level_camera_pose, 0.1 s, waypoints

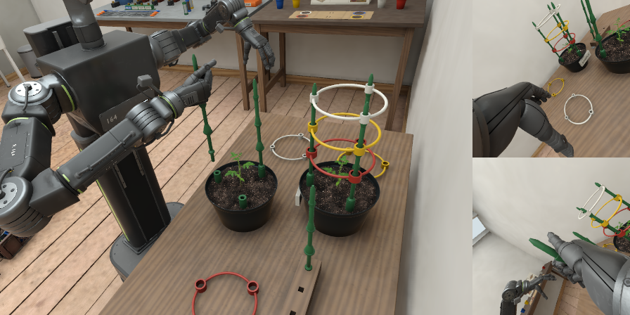R -121 299 743, 10 -21 97, 99 7 -9, 0, tips 54 81 66, 19 39 60, 4 39 56, -10 36 50, -24 36 45. L 23 425 1048, 0 100 0, -77 0 63, 81, tips 13 10 103, 18 -89 104, 3 -90 105, -11 -90 102, -24 -88 86. Base. Camera 737, -7 62 78, 99 11 0
R470575436510479597599507491000t500500500i500500500m500500500r500500500l500500500 L506606512500600500423500563081t500500500i500500500m500500500r500500500l500500500 B500500500

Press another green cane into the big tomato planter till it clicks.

R470582437t501499501i500501498m500502498r500501498l500500499 B500501500
